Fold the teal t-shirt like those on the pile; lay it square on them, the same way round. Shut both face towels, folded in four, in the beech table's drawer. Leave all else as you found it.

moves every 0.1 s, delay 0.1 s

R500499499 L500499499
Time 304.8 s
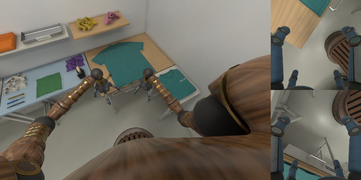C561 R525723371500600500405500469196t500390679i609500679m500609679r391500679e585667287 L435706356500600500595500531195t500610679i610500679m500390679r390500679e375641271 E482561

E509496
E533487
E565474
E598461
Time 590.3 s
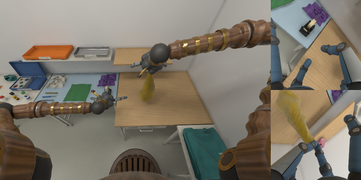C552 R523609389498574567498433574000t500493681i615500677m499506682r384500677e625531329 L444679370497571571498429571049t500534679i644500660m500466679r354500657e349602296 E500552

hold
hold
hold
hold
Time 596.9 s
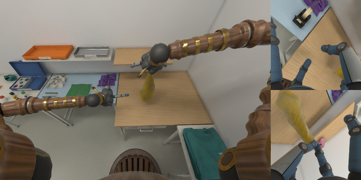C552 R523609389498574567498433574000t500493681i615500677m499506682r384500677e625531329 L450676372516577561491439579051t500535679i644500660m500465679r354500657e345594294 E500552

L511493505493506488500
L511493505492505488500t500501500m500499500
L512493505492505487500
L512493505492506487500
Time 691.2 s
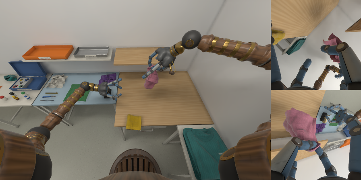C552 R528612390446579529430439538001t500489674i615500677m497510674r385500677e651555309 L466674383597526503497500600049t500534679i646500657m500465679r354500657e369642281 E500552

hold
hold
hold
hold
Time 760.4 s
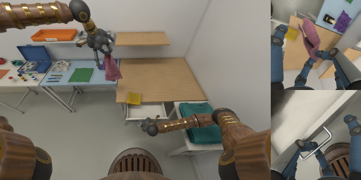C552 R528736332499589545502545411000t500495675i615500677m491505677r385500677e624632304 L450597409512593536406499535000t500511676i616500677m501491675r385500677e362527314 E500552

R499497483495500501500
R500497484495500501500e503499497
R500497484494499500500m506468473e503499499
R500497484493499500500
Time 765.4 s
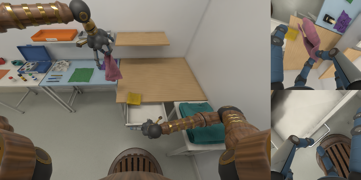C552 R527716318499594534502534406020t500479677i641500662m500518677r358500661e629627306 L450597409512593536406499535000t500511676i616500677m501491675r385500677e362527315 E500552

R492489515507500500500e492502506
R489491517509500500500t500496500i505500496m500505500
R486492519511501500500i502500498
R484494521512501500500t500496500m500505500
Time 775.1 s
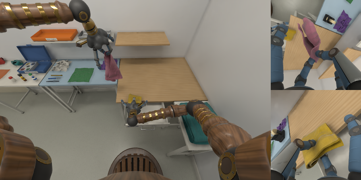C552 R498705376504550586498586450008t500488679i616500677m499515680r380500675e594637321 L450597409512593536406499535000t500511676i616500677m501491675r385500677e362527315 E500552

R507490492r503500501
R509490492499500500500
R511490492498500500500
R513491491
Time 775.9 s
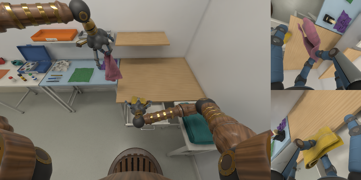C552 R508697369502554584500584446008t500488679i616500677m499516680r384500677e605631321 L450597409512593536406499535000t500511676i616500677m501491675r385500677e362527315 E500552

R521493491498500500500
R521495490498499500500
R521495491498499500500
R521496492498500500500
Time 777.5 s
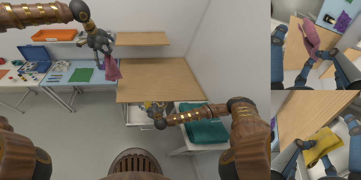C552 R539699359499564577501577436008t500488678i616500677m499516680r384500677e635613311 L450597409512593536406499535000t500511676i616500677m501491675r385500677e362527315 E500552

R513508498498500500500
R513508498498500500500
R513508498498500500500
R512507498t500527481
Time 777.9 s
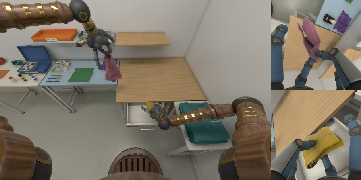C552 R545703359498566575502575434008t500488678i616500677m499516680r384500677e639610308 L450597409512593536406499535000t500511676i616500677m501491675r385500677e362527315 E500552

R507504499499499500500
R502501499
hold
hold
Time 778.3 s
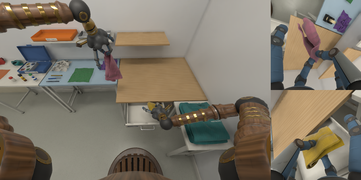C552 R548705359498567574502574433008t500489678i616500677m498516680r384500677e641608307 L449597409512593536406499535000t500511676i616500677m501491675r385500677e362527315 E500552

hold
hold
hold
R499499499
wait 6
R500500499
R500502498
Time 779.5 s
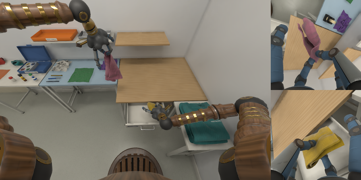C552 R547705359498567574502574433008t500489678i616500677m498516680r384500677e641609307 L449597409512593536406499535000t500511676i616500677m501491675r385500677e362527315 E500552

R501504497500500499500
R501505497
R500505498500500499500
R500505498
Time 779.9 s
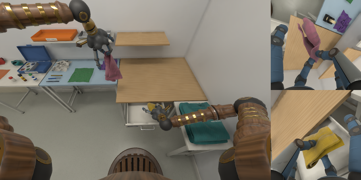C552 R548707358498567574503574433008t500489678i616500677m498516680r384500677e640610307 L450597409512593536406499535000t500511676i616500677m501491675r385500677e362527315 E500552

R501505498500501499500
R501504498
R501504498499500499500
R501504498
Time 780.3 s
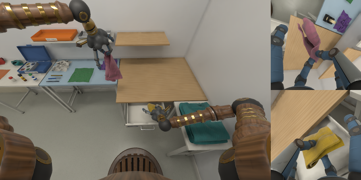C552 R548709357500567574504574433008t500489678i616500677m498516680r384500677e639611307 L450597409512593536406499535000t500511676i616500677m501491675r385500677e362527315 E500552

R500505498500500499500e499505498
R500505498
R501505498500500499500
R501505498
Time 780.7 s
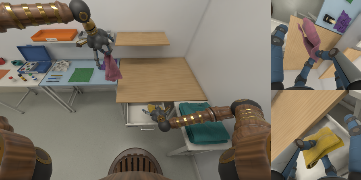C552 R548712357501567574505574433008t500489678i616500677m498516680r384500677e638613307 L450597409512593536406499535000t500511676i616500677m501491675r385500677e362527315 E500552

R500505498499500499500
R500505499
R501504499
R501504499500500499500
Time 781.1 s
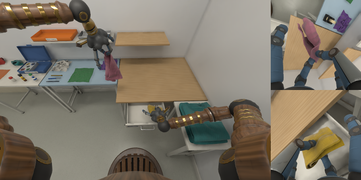C552 R548714357502568573506573432008t500489678i616500677m498516680r384500677e637614307 L450597409512593536406499535000t500511676i616500677m501491675r385500677e362527315 E500552

R501505499499500499500
R500505499499501499500
R500505499499501499500
R500505499499500499500
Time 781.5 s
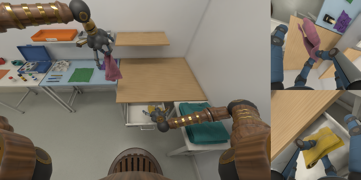C552 R549716357503569573506572431008t500489678i616500677m498516680r384500677e636615308 L449597409512593536406499535000t500511676i616500677m501491675r385500677e362527315 E500552

R500505499499500499500
R500505499499500499500
R500505500
R501505500500500499500
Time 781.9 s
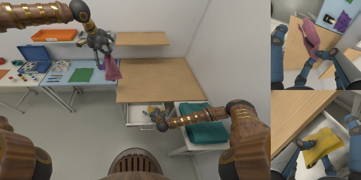C552 R549719357504570572507571430008t500489678i616500677m498516680r384500677e635616308 L450597409512593536406499535000t500511676i616500677m501491675r385500677e362527315 E500552

R501504499499500498500
R500504499
R500505500499500499500
R501505500
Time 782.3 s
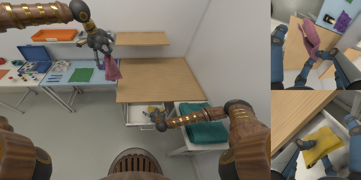C552 R549721357505570571509570430008t500489678i616500677m498516680r384500677e634617309 L450597409512593536406499535000t500511676i616500677m501491675r385500677e362527315 E500552

R501505501499500499500
R500505500
R499504500499500499500
R500504500
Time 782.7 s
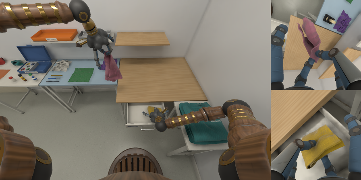C552 R549724357506571570510569429008t500489678i616500677m498516680r384500677e633618309 L450597409512593536406499535000t500511676i616500677m501491675r385500677e362527315 E500552

R500503500500500499500
hold
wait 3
Rt500525483i502500499m502460470r498500499
R500500499t500515490i513500493m502473482r487500494
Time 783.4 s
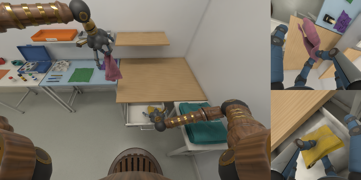C552 R549725358507571570511569428008t500489678i616500677m498516680r384500677e631619310 L450597409512593536406499535000t500511676i616500677m501491675r385500677e362527315 E500552

R500501499t500499498i521500488m502494495r475500485
Rt500496500i526500483m502499498r480500487
R500501499t500490500m503504498r484500489
Rt500495501i511500491m503501499r489500491
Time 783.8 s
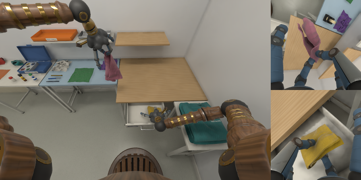C552 R549726358507571570511569428015t500484679i639500664m498518680r363500665e631619310 L450597409512593536406499535000t500511676i616500677m501491675r385500677e362527315 E500552

R501501499t500491500m502506498
Rm501504499
R500500500500500501500t500492500m501507499
R500501500t500498500m500504500r497500497
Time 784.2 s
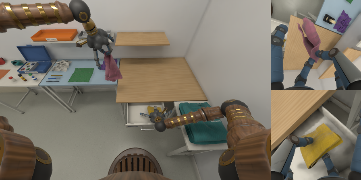C552 R549726357507571570510569428029t500475679i646500658m501523678r358500661e631619310 L450597409512593536406499535000t500511676i616500677m501491675r385500677e362527315 E500552

Rt500498500m499504501r497500497
R500501498m499503501r497500497
Rm499504501r497500497
Rr497500497
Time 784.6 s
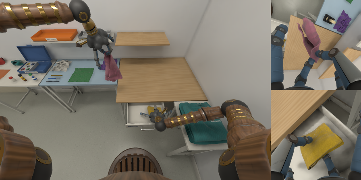C552 R549727358507572569510569428035t500472679i646500657m501526678r360500663e632619310 L450597409512593536406499535000t500511676i616500677m501491675r385500677e362527315 E500552

Rr497500497
Rr497500497
Rm499503501r497500497
R500498494499501500500
R500496490497501500500m499504501r495500496
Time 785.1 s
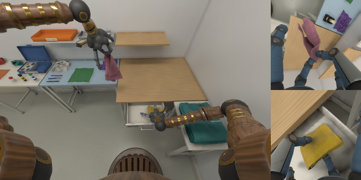C552 R549727358507572569510568428036t500472679i646500657m500527678r363500665e632619310 L450597409512593536406499535000t500511676i616500677m501491675r385500677e362527315 E500552

R500494488496501499500r494500495
R499492488495501499500m499505501
R499491488494501500500r495500496
R499491488494500500500r495500496
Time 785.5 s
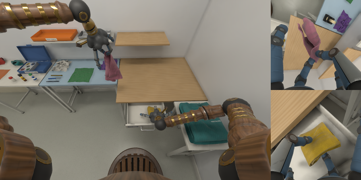C552 R549724354508577563509563423036t500472679i646500657m500527678r360500663e632617311 L450597409512593536406499535000t500511676i616500677m501491675r385500677e362527315 E500552

R499490488496500501500r495500496
R498488488497500502500m500504501r497500497
R498486490498501503500m501499500e508494496
R498485492498501503500m501497499r498500498e509494495
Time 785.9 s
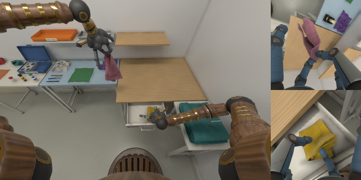C552 R548719349507581558508558419041t500472679i646500657m499532680r356500659e635613311 L450597409512593536406499535000t500511676i616500677m501491675r385500677e362527315 E500552

R498485493498500503500
R497485495498500503500t500499500m500499499
R497485498
R496485499499500502500t500498500
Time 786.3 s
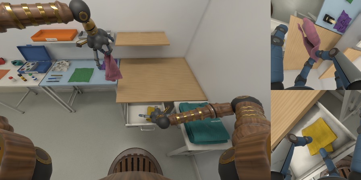C552 R547713347503583556505555417038t500471679i646500657m500529679r354500658e638610310 L449597409512593536406499535000t500511676i616500677m501491675r385500677e362527315 E500552

R496485500t500499500
R496485499500500501500t500499500m500501500
R496485500500500501500
R495485500
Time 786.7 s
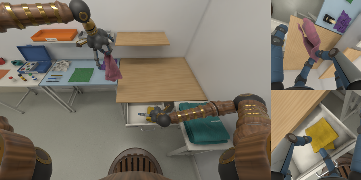C552 R545707347501584555504555416041t500470679i646500657m500530678r354500658e639607311 L450597409512593536406499535000t500511676i616500677m501491675r385500677e362527315 E500552

R495486500500500501500
R495487501t500499500m500501500
R495487502501500501500
R495488501501500501500
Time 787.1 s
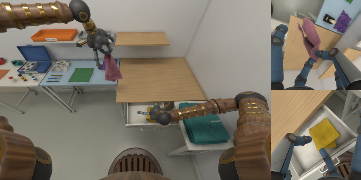C552 R543701347500584555503555416042t500469679i646500657m500531678r354500658e639604312 L450597409512593536406499535000t500511676i616500677m501491675r385500677e362527315 E500552

R496489501500500501500e501498500
R496490502500500501500
R498494501
hold
